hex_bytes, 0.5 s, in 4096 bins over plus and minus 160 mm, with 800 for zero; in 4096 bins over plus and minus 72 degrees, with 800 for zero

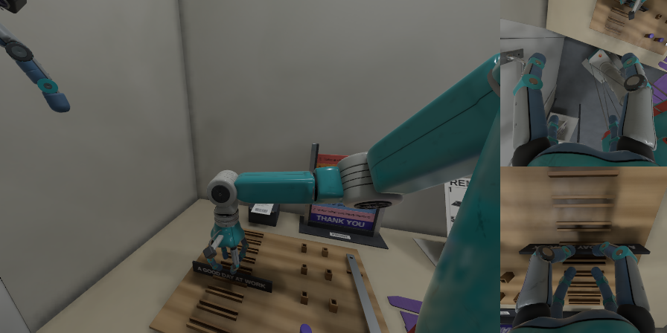R -55 380 367, 1 100 -2, -47 2 88, 38, tips 0 -26 123, 26 0 123, 0 26 123, -26 0 123. L -250 -11 141, 0 100 0, 70 0 72, 126, tips 0 73 123, 73 0 123, 0 -73 123, -73 0 123. Base. Head -46 17. Camera 455, 0 30 95, 100 0 0

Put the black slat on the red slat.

8037FB83B7FC809800B22800800800800800800800800800800800800800800800800800800000800800800800800800800800800800800800800800800800800
